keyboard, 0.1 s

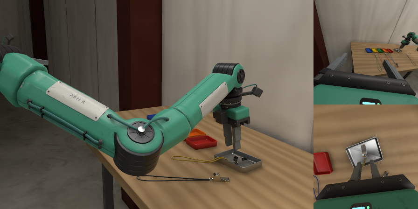R 227 366 972, 13 99 6, 46 -1 -89, 26. L -472 195 1437, 98 17 14, 14 -1 -99, 110. Camera 436, 0 25 97, 100 0 0

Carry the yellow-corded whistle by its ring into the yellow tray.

R> f2 j1
